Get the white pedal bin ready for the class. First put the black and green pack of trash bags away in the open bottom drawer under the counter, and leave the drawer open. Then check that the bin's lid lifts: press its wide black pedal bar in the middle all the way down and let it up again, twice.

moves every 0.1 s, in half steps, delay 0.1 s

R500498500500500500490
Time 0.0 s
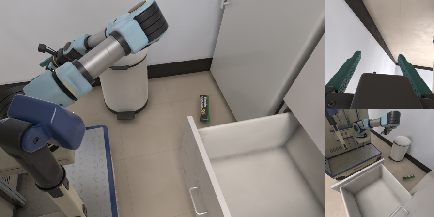C551 R375683445419557514490509401080e495596407

R513502494503496495500
R533506485505492488500
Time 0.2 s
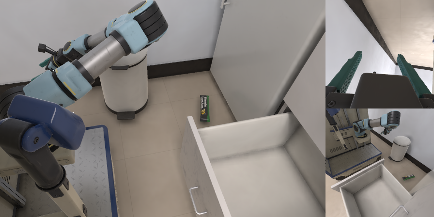C551 R375683445419558514490510401072e495596407

R554510477507486481500
R567512471510480476500
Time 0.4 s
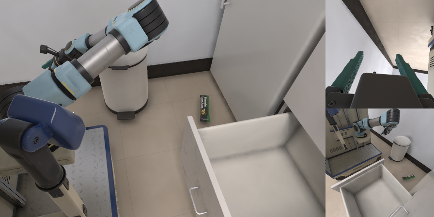C551 R380684443422562512494512401070e495593405

R577514470511478474500
R581514469511478472500
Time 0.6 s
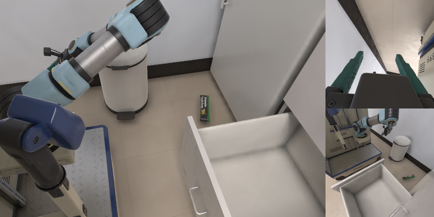C551 R387685439427568509503517401070e495587401

R581514471511478472500
R583514471511478472500
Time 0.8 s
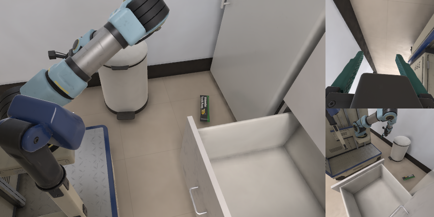C551 R396687436434575506513520403070e494580397

R584514473511478472500e488450464
R586514474511478472500e484452465
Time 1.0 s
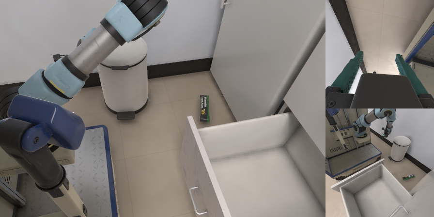C551 R405689433441581505523522405070e493574392

R589516475511478472500e481454468
R589514477511478472500e477454471
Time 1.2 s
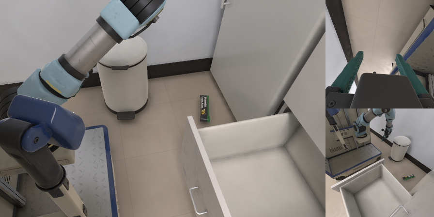C551 R415690431449586504533524409070e492570388

R590512479511478472500e477458475
R593512483510478470500e475460478
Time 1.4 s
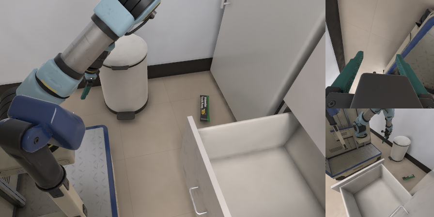C551 R424692428458591504543524413070e490565385

R594514486511478472500
R596514488511476472500
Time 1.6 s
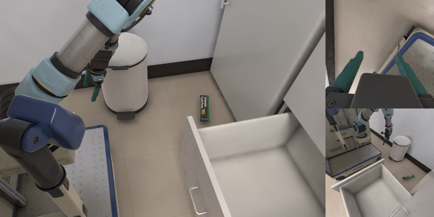C551 R435693426467594504552522418070e488561382

R599512491511476472500
R605512496511476472500
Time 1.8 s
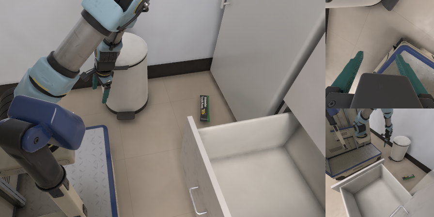C551 R445695425476597506561520424070e486558380

R608512501509478473500e488486495
R608512507510478475500e497494497
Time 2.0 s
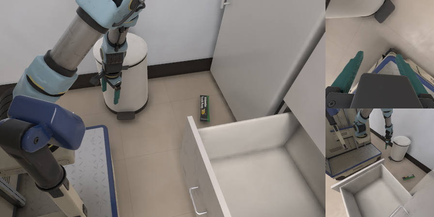C551 R457696425485599508570516430070e484555379

R610512513508478475500e501500502
R611512517508476475500e504506505
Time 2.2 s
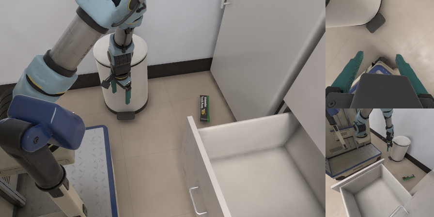C551 R468698426493599510577512437070e484555378

R611514519506478478500
R610516522506478478500
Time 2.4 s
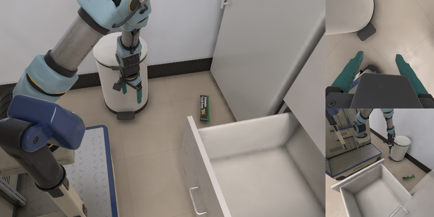C551 R480700428501599513583507444070e485556378

R606516525505478480500e517522508
R605516527505480480500e524528506
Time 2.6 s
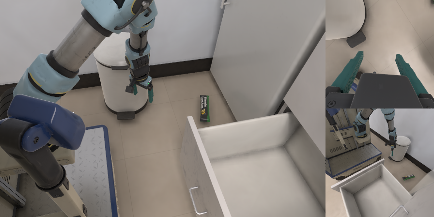C551 R492702430507599515587501451070e487558379

R606516531505480480500e528532505
R603518534503480482500e529536507
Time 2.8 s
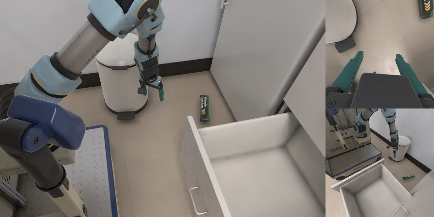C551 R503704433513598517591496458070e490561379

R603520536502482483500e533544505
R602520538502482485500
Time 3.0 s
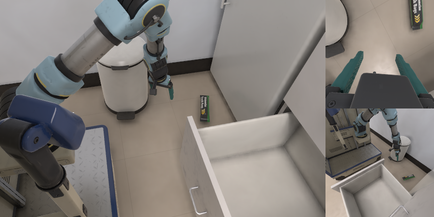C551 R514706436517597519593491465070e493565380

R600522541502482485500
R599524541502482485500
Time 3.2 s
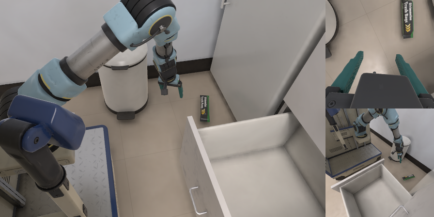C551 R525708440520596520595486471070e497571380

R597528542502482485500
R595532542503484487500e538572502
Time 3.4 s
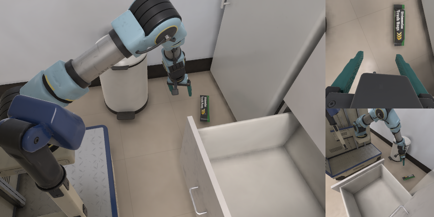C551 R536711445524595522596481478070e501577380

R591540543503486489500e538582502
R583548539501488489500e532586510
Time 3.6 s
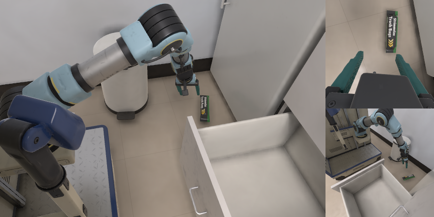C551 R546715449527593524596477483070e505585380

R564550536502490491500e523580516
R543548528e514566515
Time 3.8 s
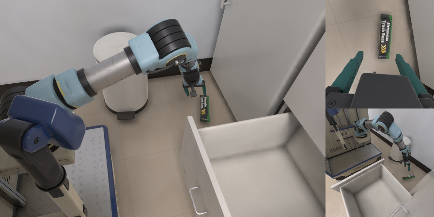C551 R554721453528593525596474488070e509594381

R523534516501498498500e508544512
R508514508e500516508
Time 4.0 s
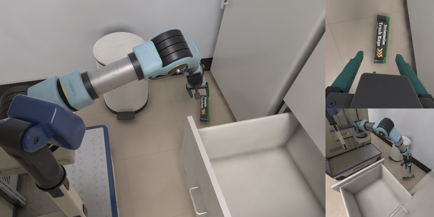C551 R558726455529592526596473489070e511602382

Re499502504
hold
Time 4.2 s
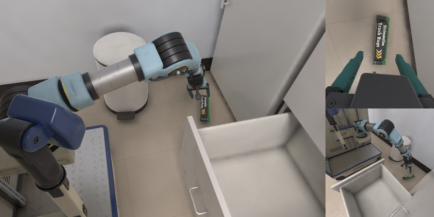C551 R559727456529592526596473490070e511604383

hold
R505514503
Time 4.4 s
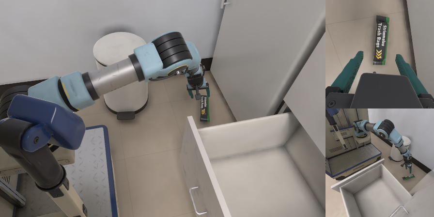C551 R559727456529592526596472489070e511604383

R515536510
R525560516
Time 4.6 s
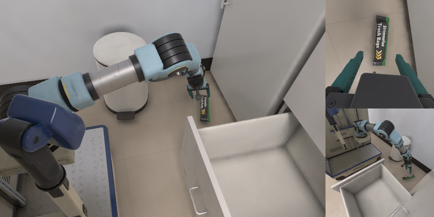C551 R560730456529592526596473489070e511605383

R533576522499498498500e506598515
R534586524e502612514
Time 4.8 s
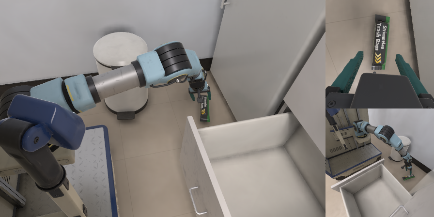C551 R563737458529592526596473490070e512613385

R532588524e493620519
R527578524
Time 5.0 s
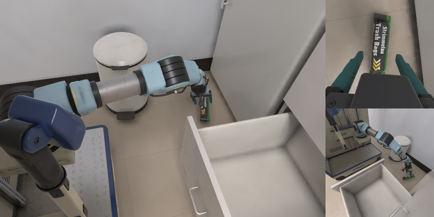C551 R566747461529592526596472491070e513625386

R522560521
R516546514
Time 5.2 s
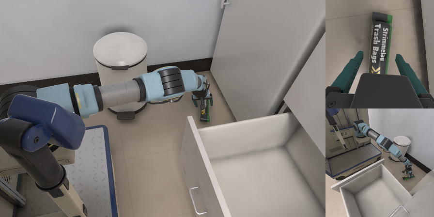C551 R569755463529592526596473491070e511638388

R513530511
R508516506
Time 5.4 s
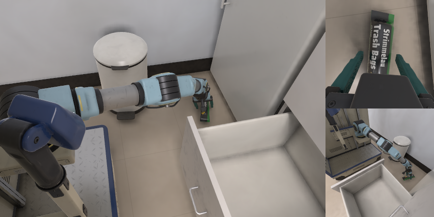C551 R570759465529592526596473491070e509646390

hold
hold
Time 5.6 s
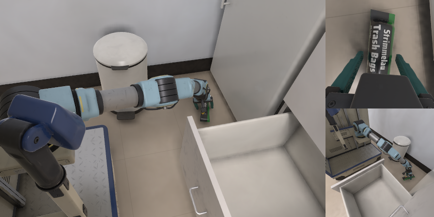C551 R571761465529592526596472491070e507649391

R500496500502500499460
R500498500502500499460
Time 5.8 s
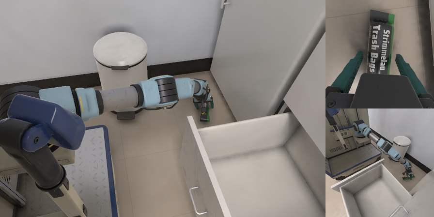C551 R571761465529592526596472490070e507650391

R500498500500500500460
R500498500500500500460
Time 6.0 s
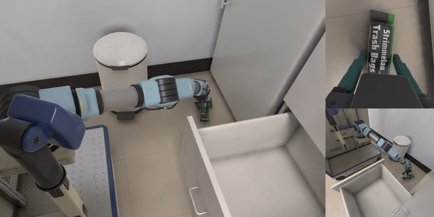C551 R571761465529592527596472490053e507649391

R500496500500500500460
R500496500499500498490
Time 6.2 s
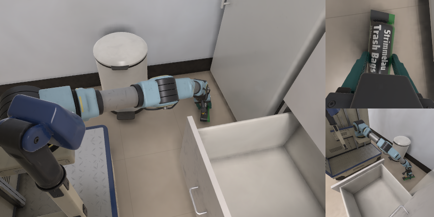C551 R571761465529592527596472490049e507649391

R500496500499500498490
R500496500500500500490
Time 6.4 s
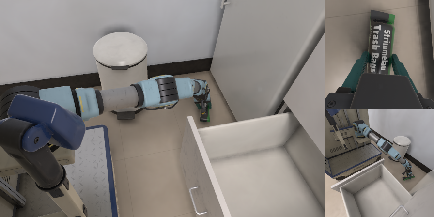C551 R571761465530592526595472491049e507649391

hold
hold
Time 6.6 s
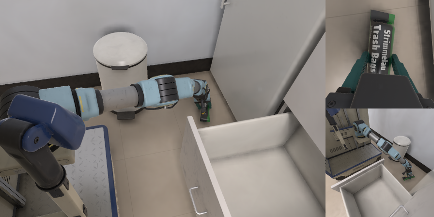C551 R571761465530592526596472490049e507649391

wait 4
R502494499
hold
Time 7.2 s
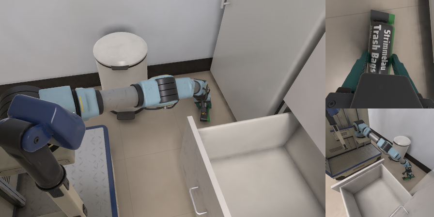C551 R571761465530592526596472490049e507649391

R500494500
hold
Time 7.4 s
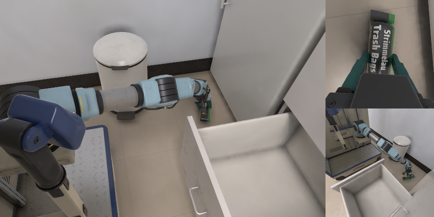C551 R571761465530592526596472490049e507649391

hold
R500492500
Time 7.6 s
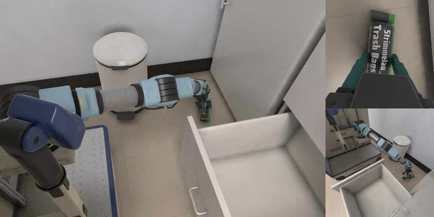C551 R571761465530592526596472490049e507649391

R501476496
R499456490500502500500
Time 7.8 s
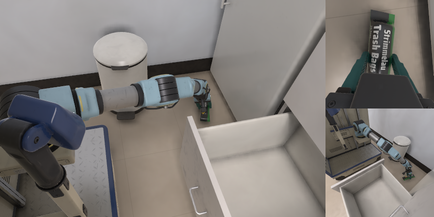C551 R571760465530592526596472490049e508648391

R499436482500504500500
R497424476500504500500e524414475
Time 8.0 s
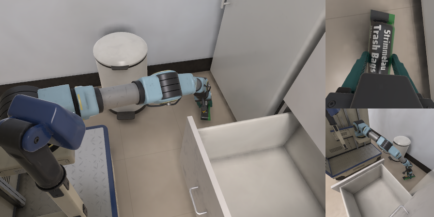C551 R571755464530592526595472489049e509643390

R498422469500506500500e519410472
R499424467500508500500
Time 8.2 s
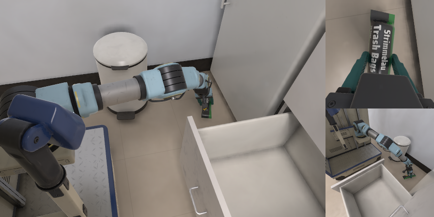C551 R571746461531592526595471488049e512634387

R500430471500506500500
R501442475498506501500
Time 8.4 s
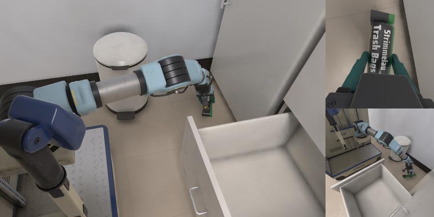C551 R571739458532591525594471485049e513624385

R500468484
hold
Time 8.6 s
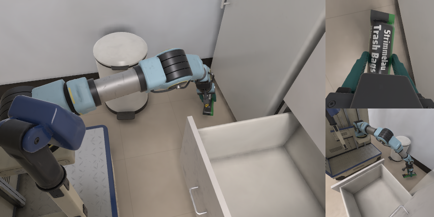C551 R571734455532592524594471483049e513617383

hold
hold
hold
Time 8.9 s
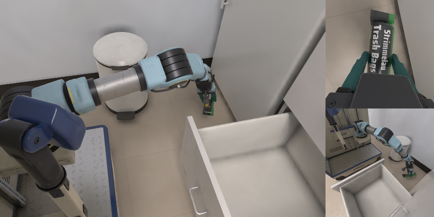C551 R571733455532592523594471483049e513616382

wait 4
R501468487501504498500e503472487
R500438471501508498500e500438477
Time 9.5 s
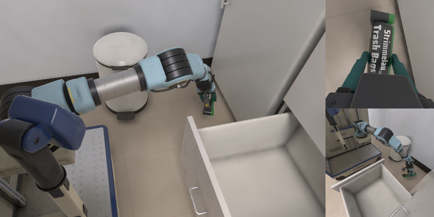C551 R571734455532592523594471483049e513616383

R502416456499512498500
R500410448498514501500
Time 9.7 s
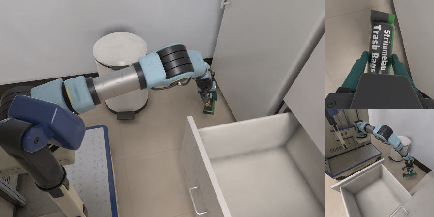C551 R571727452534591523593470480049e513609380

R503404443500516500500
R505406443500516500500
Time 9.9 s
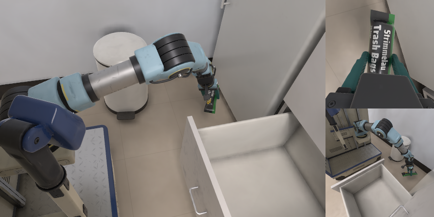C551 R571718447535591521592470475049e512599377

R504406441499516498500e481420455
R506406438499516498500
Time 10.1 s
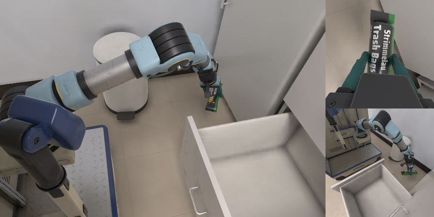C551 R572708440537591519590470470049e510590373

R508408438500518500500
R510408437500518500500
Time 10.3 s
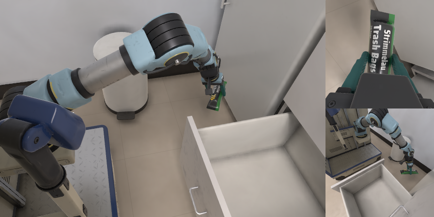C551 R572698434539591517588469465049e508582368

R509410435500518500500
R511412435500518500500
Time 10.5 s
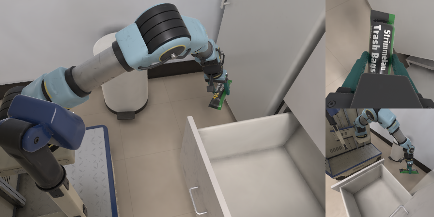C551 R573689427540591514586469458049e504574363

R512412432500518500500e471450448
R514414430500518500500
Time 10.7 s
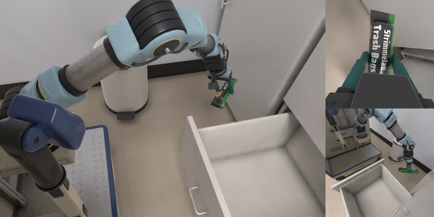C551 R574680420541591512583469453049e501568358

R513418428500520500500
R516422423499522498500
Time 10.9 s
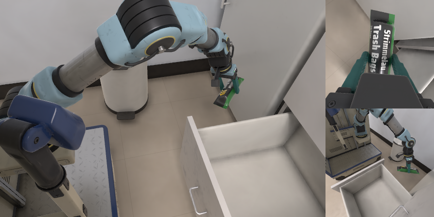C551 R576671413541591509579469447049e498563353

R519430418501522498500
R521438409501524498500e472470458
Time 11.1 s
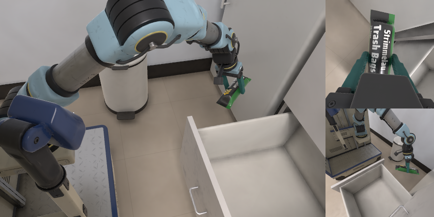C551 R577662405542590506575469441049e494558349

R523452402499524498500e477478461
R526468399499526496500e481484470
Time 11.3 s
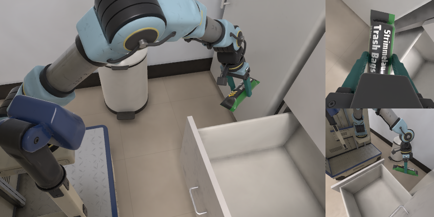C551 R580656395543590502569469435049e490554344

R529490396498526494500e486488487
R529508396498526494500e494494500
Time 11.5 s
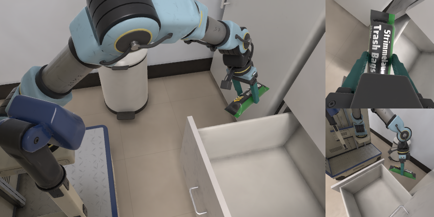C551 R582652384544590498562468428049e488552341

R528528399499526496500e505506496
R524544408499522496500e518518491
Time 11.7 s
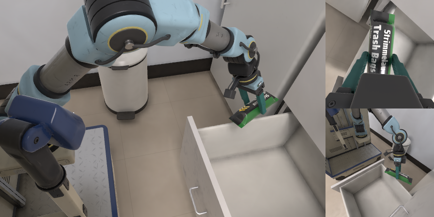C551 R585654373546589493554466423049e488552340

R523562417499518498500
R519572426500516500500
